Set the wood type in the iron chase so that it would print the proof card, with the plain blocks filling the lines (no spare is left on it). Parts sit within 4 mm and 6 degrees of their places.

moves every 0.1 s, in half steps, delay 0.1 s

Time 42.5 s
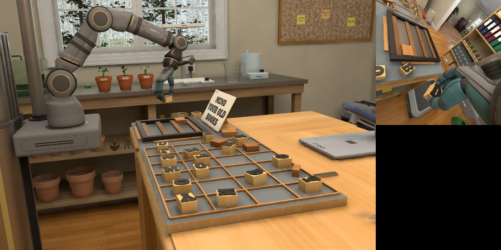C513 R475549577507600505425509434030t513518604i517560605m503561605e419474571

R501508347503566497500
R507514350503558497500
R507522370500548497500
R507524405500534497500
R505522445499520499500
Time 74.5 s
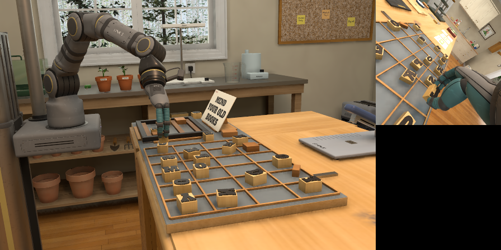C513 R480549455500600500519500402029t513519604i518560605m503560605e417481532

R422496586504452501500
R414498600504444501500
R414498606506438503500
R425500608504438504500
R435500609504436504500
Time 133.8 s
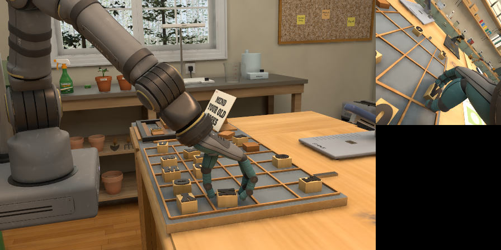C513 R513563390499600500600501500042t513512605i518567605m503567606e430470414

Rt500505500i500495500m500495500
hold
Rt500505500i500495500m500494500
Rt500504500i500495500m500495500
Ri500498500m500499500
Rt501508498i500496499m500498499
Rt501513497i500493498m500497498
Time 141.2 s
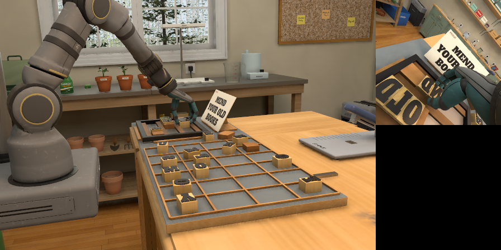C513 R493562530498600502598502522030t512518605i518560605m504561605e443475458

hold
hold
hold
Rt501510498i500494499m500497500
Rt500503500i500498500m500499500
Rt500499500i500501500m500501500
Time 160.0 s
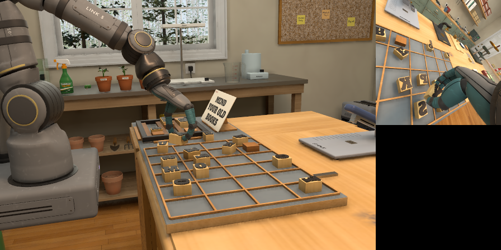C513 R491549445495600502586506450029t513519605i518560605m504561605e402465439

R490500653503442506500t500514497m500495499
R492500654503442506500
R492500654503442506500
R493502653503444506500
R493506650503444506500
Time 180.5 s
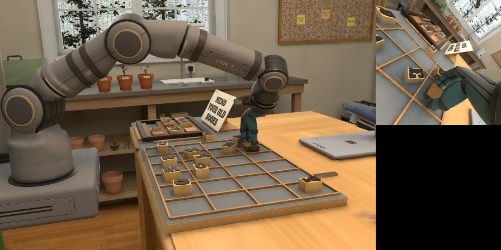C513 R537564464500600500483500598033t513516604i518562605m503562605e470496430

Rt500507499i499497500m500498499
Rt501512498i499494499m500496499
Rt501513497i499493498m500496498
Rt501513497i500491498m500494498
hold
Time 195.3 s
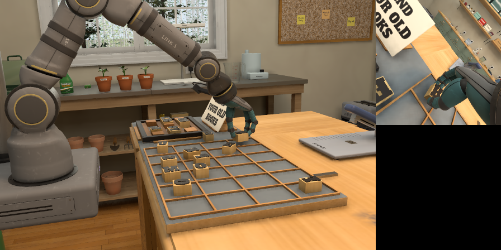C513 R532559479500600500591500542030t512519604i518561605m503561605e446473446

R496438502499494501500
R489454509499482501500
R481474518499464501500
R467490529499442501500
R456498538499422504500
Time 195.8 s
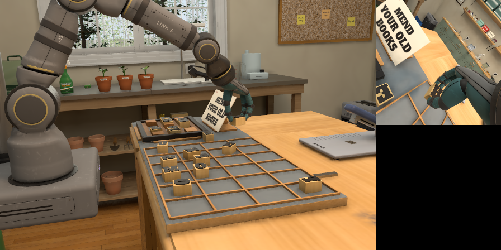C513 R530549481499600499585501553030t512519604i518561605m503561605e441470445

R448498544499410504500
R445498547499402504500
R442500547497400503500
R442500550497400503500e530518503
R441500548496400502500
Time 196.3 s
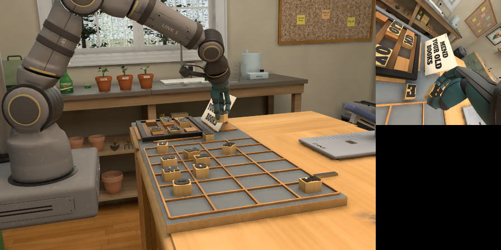C513 R517549491499600496528504596030t512519604i518561605m503561605e446472440

R441500551496400502500
R441500548497400500500
R441500548497400500500
R442500547497402500500
R442500547497402500500
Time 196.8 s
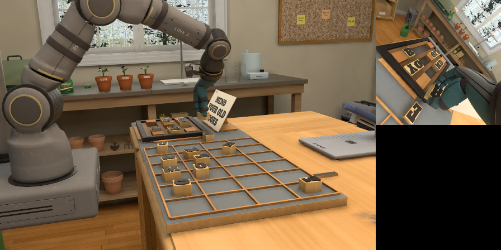C513 R506549500502600494465507593030t512519604i518561605m503561605e452476443

R442500547496402499500
R441500548496400499500
R441498548497400497500
R441498548499402499500
R441502546500404497500
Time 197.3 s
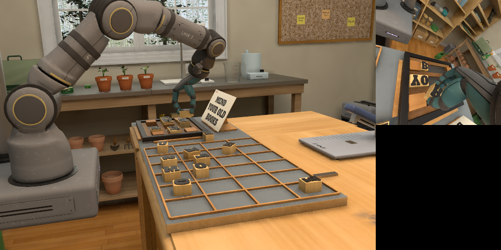C513 R494549510508600495412509547030t512519604i518561605m503561605e458483451

R442508544500406497500
R449516540500414497500
R457522534500428497500
R471526522500448497500
R482522513500470497500
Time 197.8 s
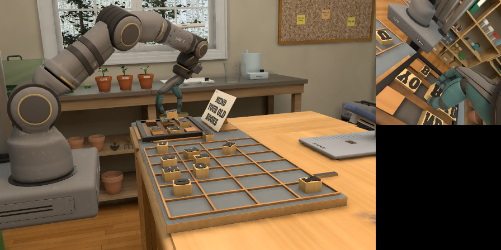C513 R483553520512599501402512483030t512519604i518561605m503561605e458490464

R492516506500486500500
R497508500
hold
hold
hold
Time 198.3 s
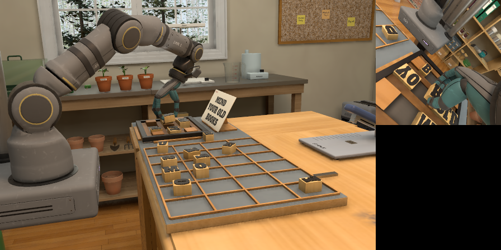C513 R482555520511599502403512477030t512519604i518561605m503561605e458491465

hold
Rm500497500
hold
hold
R501504499499502499500
R504510498497504497500
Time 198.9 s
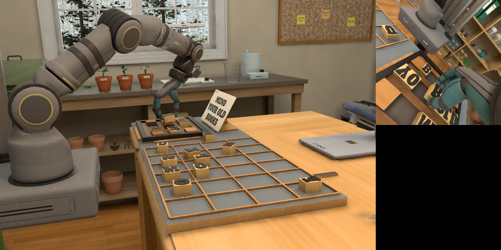C513 R482555520512599502403512478030t512519604i518561605m503562605e458490465

R503520497
R503526497
R500524497
R500520497500502500500
R499512499
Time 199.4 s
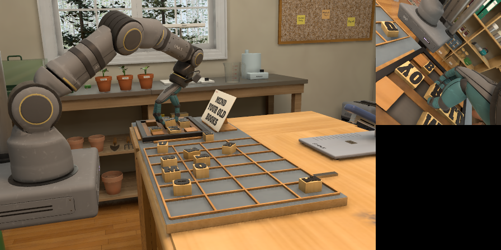C513 R482559520513599500403512479030t512519604i518561605m503562605e459492465

R497508497
R500506500499500507500
R501506501496500513500
R504506504496500519500
R506506505496500519500
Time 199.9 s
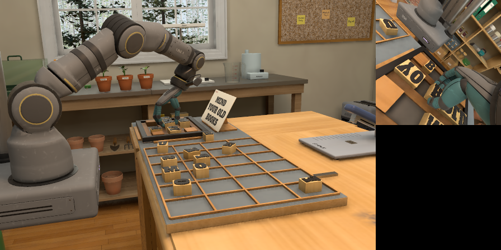C513 R482561520509600499402508480030t512519604i518561605m503562605e460493466

R506504503498500514500
hold
hold
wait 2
Rt501506499i500496499m500498499
Rt499500500i500499500m500499500
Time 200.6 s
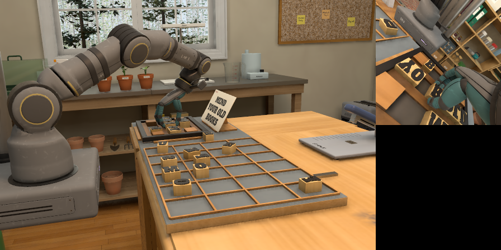C513 R482562521501600497402500479030t512519604i518561605m503562605e462499469

Rt500499500i500501500m500501500
Rt500498500i500502500m500502500
Rt500498500i500502500m500503500
Rt500498500i500503500m500503500
Rt500497500m500502500
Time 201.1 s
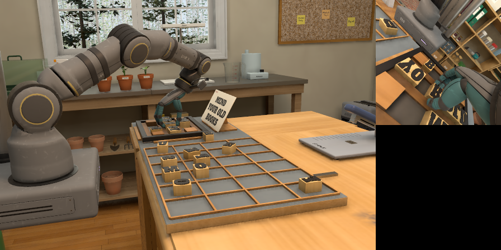C513 R482562521501600497402500480034t512517605i518563605m503564605e462499469

Ri500501500
Rt501498500m500499500
hold
Rt501500500
hold
R499494499
R499484499
R500470497
R503456494500502500500
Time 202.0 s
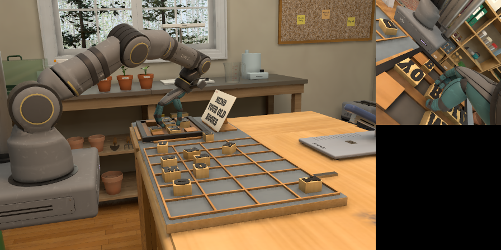C513 R482561521501600497402500480038t512514605i518565605m503564605e462499469

R505450480500508500500
R510454457500518500500
R515466426501532501500
R522480395501548501500
R526490370501560501500
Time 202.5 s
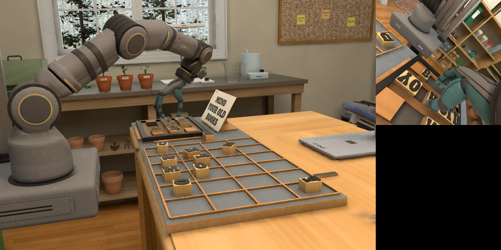C513 R483553516501600497401500488038t512514605i518565605m503564605e461493463

R528496356500566500500e462426401
R530498352500568500500
R530500352500568500500
R530500352500568500500
R530500352500568500500
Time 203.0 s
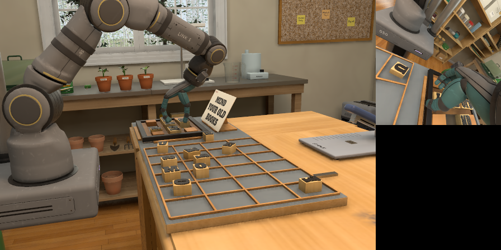C513 R490552485500600498407500537038t512514605i518565605m503564605e452476440

R530498352500568500500
R530498352500568500500
R531498351501568499500
R531500351501568499500
R530504352501568499500
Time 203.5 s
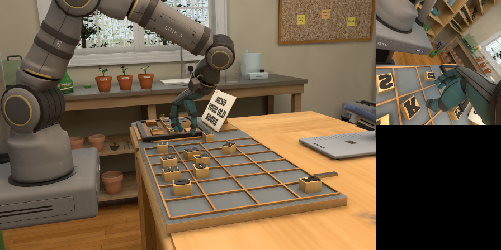C513 R495552457499600499433500574038t512514605i518565605m503564605e446472431

R528510356500568500500
R526518370500560500500
R521526393499550499500
R516528425499534499500
R509526456499520499500
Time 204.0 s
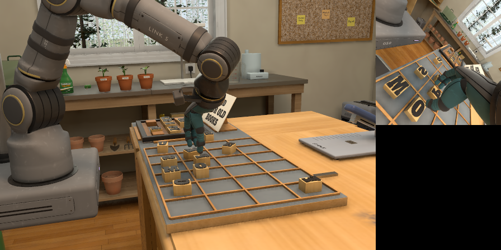C513 R501554429500600500472500596038t512514605i518565605m503564605e444473422

R505520480500510500500
hold
hold
hold
hold
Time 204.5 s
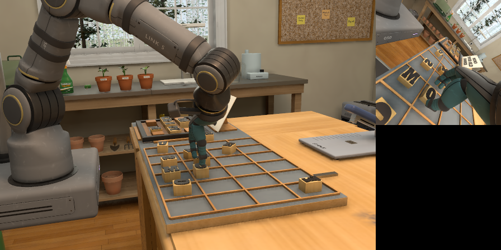C513 R502558423500600500482500598038t512514605i518565605m503564605e445474420

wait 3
R500510500t500498500i500502500m501502500
R501518501
R501528501
R501528501m500501500
R500520500
hold
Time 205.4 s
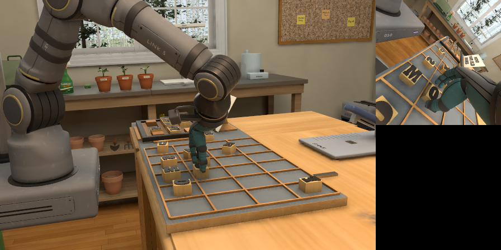C513 R503562424500600500481500598042t512512605i518566605m504566605e447476419

hold
R500500500
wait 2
Rt500505500i500495500m500495500
hold
Rt500505500i500495500m500495500
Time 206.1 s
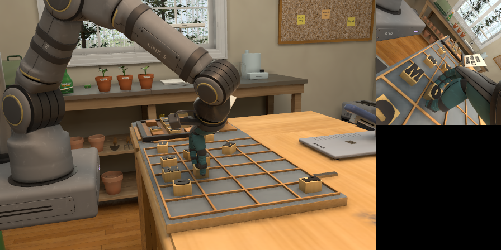C513 R502563424500600500481500598038t512514605i518564605m504564605e447476419

Rt500505500i500495500m500495500
Rt500504499i500497499m500498499
Rt501509498i500495499m500497499
Rt501514497i499492498m500497498
Rm500496499
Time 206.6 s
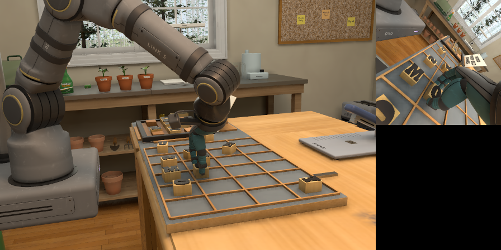C513 R502563424500600500481500598030t513518604i518560605m504561605e447476419

Rt501513497i499491498m500495499
hold
hold
hold
R500492500
R500478500
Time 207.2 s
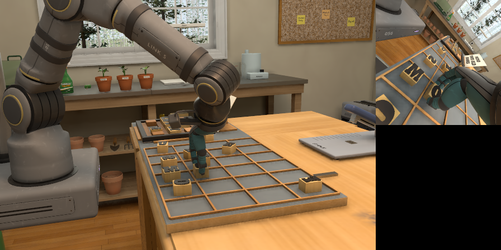C513 R502563424500600500481500598030t513519604i517560605m503561605e447476419

R500458500
R501440501
R500434503497498500500
R499438510499494501500
R491454530497484500500
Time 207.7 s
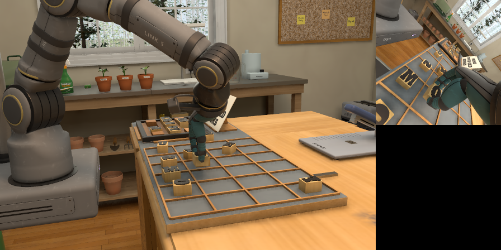C513 R502555424500600500481500598030t513519604i517560605m503561605e444473421

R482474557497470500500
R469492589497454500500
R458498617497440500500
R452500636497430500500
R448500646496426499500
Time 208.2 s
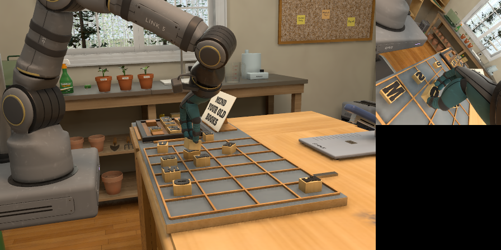C513 R497549439501600497455503589029t513519604i517560605m503560605e440470428

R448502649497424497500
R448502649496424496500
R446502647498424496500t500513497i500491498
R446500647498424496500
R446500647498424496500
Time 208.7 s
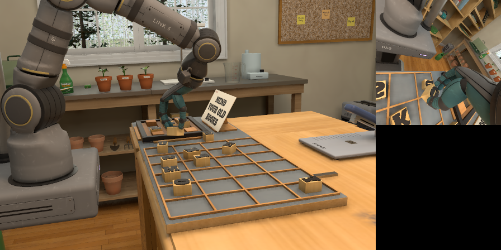C513 R487549467505600495418506557029t513519604i517560605m503560605e440469435

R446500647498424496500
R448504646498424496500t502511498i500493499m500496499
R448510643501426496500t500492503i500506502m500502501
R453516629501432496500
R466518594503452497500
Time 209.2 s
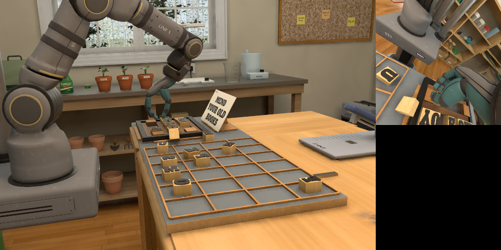C513 R475550500510600498400510500015t513528603i517554604m504557605e449476450

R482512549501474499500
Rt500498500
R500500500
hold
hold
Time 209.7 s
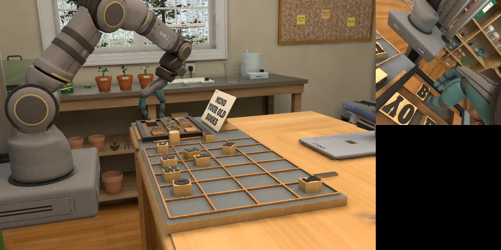C513 R471552509511599501402511484026t512520605i517559605m504558605e452479454

R501498501501504501500t500499500m500501500
R504498504503510500500t500494500i500506500m500506500
R510496515507526501500
R518496525511544502500
R524496536517566502500
R527498542521580501500
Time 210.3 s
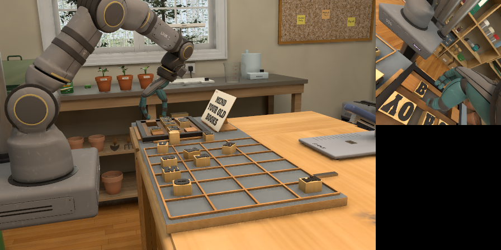C513 R473552512510599503401510501037t512515605i517564605m504564605e452479453

R530498542523590497500
R528498540525592494500
R528498535524594489500
R525498529524594487500
R522498521521594484500
